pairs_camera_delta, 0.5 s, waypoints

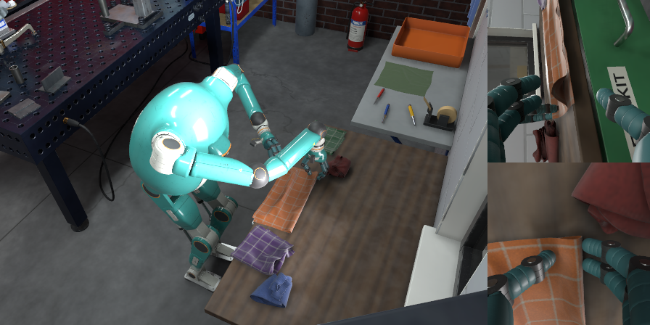R 298 47 1762, 8 72 69, 89 26 -38, 27, tips 0 -22 145, 12 22 147, -12 22 147. L 148 -7 1829, 35 81 -47, -5 52 85, 57, tips 0 38 145, 12 -36 147, -12 -36 147. Base. Camera 2078, -4 -71 -70

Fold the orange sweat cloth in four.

R: position x=-3 y=+1 z=+3 rotation rx=-0.1 ry=+0.2 rz=-0.1 grip=-13 thumb thumb_x=+0 thumb_y=+10 thumb_z=-4 index index_x=+0 index_y=-9 index_z=-3 middle middle_x=+0 middle_y=-9 middle_z=-3 | L: position x=+0 y=+0 z=+0 grip=+1 thumb thumb_x=+0 thumb_y=+0 thumb_z=+0 index index_x=+0 index_y=+0 index_z=+0 middle middle_x=+0 middle_y=+0 middle_z=+0 | base forward=+0 left=+0 turn_left=+0.0
